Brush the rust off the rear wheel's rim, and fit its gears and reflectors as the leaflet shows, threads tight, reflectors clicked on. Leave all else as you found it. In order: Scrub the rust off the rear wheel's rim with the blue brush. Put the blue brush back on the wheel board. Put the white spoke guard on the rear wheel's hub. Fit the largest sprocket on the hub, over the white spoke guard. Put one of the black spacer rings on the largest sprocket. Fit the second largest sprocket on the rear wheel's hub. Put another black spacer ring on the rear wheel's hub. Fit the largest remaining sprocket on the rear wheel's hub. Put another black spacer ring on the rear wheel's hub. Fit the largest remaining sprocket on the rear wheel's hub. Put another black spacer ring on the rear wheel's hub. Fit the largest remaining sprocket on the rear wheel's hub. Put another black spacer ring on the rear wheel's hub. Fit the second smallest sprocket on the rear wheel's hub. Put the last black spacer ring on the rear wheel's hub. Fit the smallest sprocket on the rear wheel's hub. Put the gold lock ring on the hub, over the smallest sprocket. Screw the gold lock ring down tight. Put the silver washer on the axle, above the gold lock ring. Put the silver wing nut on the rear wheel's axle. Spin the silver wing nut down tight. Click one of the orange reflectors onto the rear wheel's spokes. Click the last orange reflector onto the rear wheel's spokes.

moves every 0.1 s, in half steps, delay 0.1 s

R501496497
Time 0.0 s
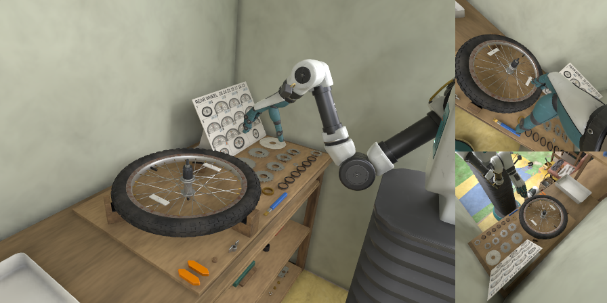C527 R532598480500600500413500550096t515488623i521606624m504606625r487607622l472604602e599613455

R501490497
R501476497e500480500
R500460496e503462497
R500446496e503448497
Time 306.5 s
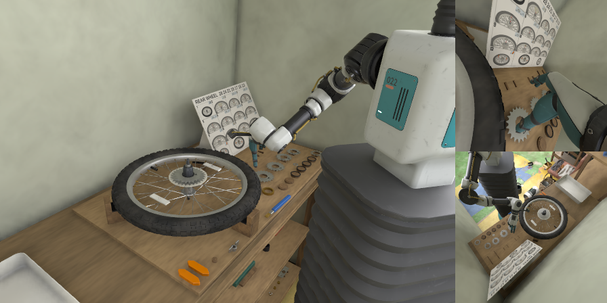C527 R538652542506599516501484599096t515489624i524604625m507605625r490540566l479539559e600569535

R548550474476514511500
R531534473481510508500
R512516481491504504500
hold
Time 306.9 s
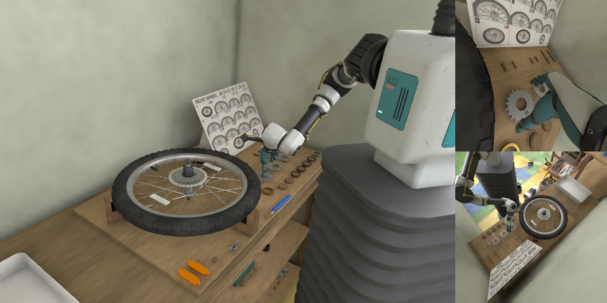C527 R545661537501600502509498600096t515489624i524604625m507605625r490540566l479539559e605568535

hold
R498498498500500500500
hold
hold
hold
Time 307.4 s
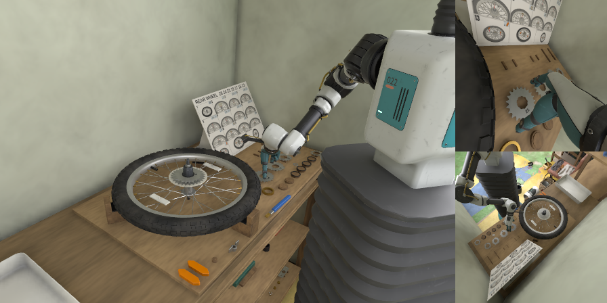C527 R545661537500600502509498600096t515489624i524604625m507605625r490540566l479539559e605568535

hold
hold
R497496496
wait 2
R498498498
hold
R498500498
R498510498
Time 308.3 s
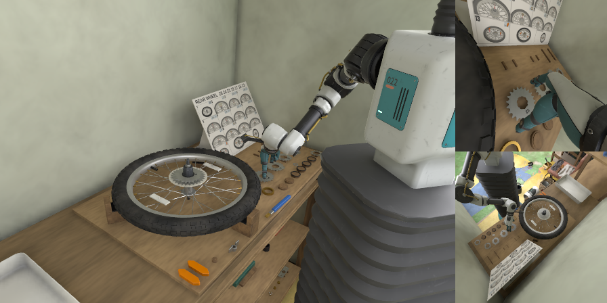C527 R545661537500600502509498600096t515489624i524604625m507605625r490540566l479539559e605568535

R496520501
R496526501
R498524498
R498520498
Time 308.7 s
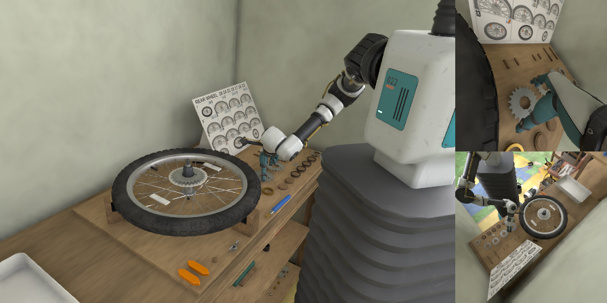C527 R544665537501600502509498600096t515489624i524604625m507605625r490540566l479539559e610579528

R498516498
R500510498
hold
hold
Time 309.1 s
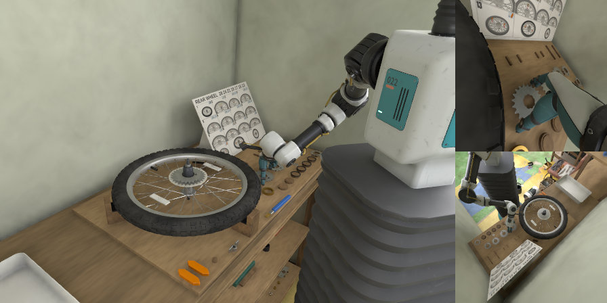C527 R544669537501600502509498600096t515489624i524604625m507605625r490540566l479539559e612583525

Rt500508501i500494501m500494500
Rt500514501i500487501m500488500
Ri500488500m500488500
Rt500501500i500502500m500501500
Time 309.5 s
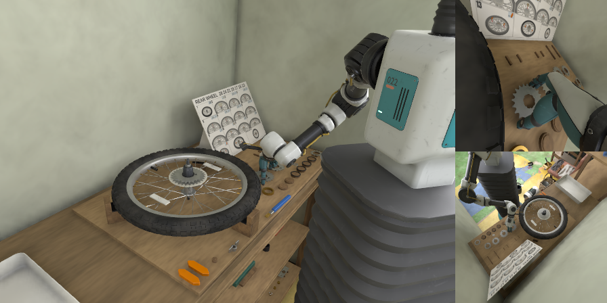C527 R544669537500600502509498600083t515497624i524594626m507596625r490540566l479539559e612583525

Rt500504501i499503500m500502500r500500498l500500499
Rt500506502i499501501m500501500r500500497l500500497
Rt500508501i500496500m500496500
Rr500500497l501500497
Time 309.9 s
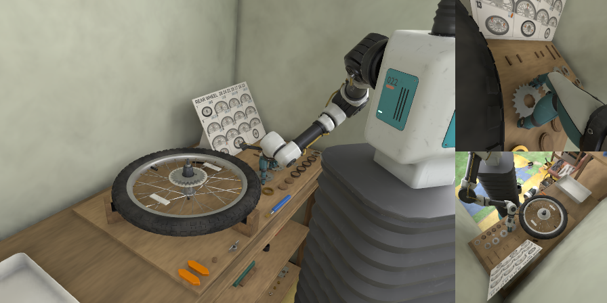C527 R544669537500600502509498600085t515498625i524597626m507598625r490540564l479539557e612583525

R498494498r500500497l501501498
R498480498l501501498
R498462498m500496500r500500497l500500498
R492452502506496499500i499497500l500500498
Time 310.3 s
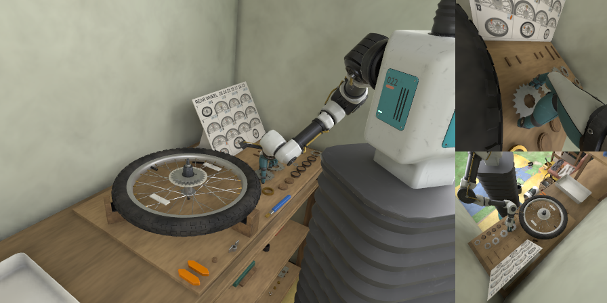C527 R544665537500600502509498600083t515499625i524596626m507597625r491540561l479540554e609577530

R485448505511492496500r500501498
R471442510516486491500
R460436512524482489500t500507501r499501499l500501499
R443432501524478489500
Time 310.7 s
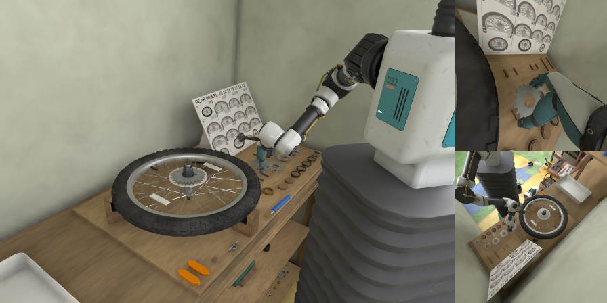C527 R539653540505599514499486599083t515499625i524596625m506597625r490541559l479540553e601569535

R434432487520478490500i500497501r499501499
R427434470514480491500
R425444454507482494500
R427454443499482496500
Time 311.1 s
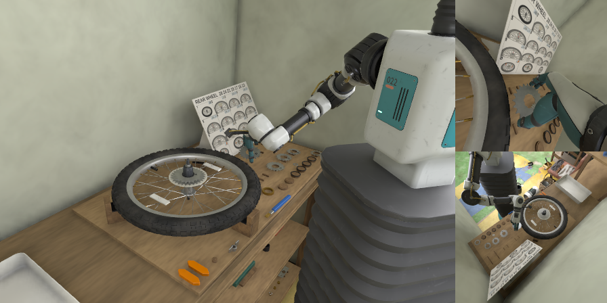C527 R525640536508596525484476596083t515499625i524596626m506597625r490542558l479541552e598582528

R428460437494482499500
R427464433490484500500
R427466431488482500500
R429470431488482502500
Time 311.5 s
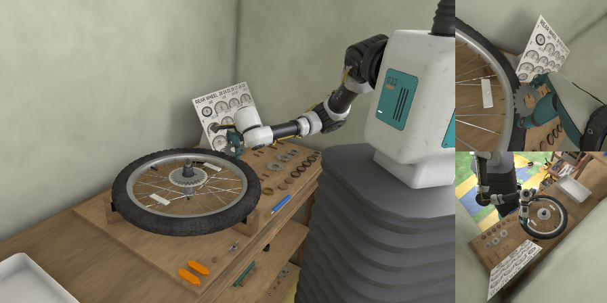C527 R509633522506598519472483594083t515499625i524596626m506597625r490542558l479541552e590599513

R429470431488482502500
R429470431486482503500
R429468433487480505500
R429470433489478504500
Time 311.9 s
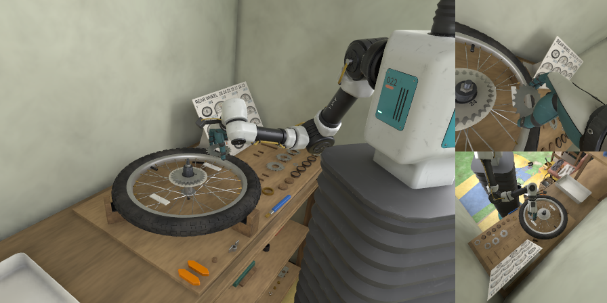C527 R494627508502599510459491591083t515499625i524596626m506597625r490542558l479541552e577609497

R428472435489480504500
R424476438491480504500
R423484444492480502500
R441508459494484501500
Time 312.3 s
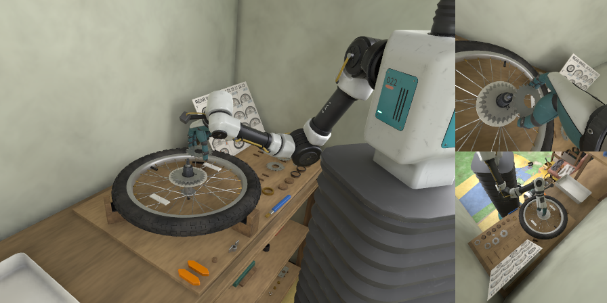C527 R478623495500600504446497584083t515499625i524596626m506597625r490542558l479541552e563611482

R463528477496490501500
R486538491
R498532498
R504520499
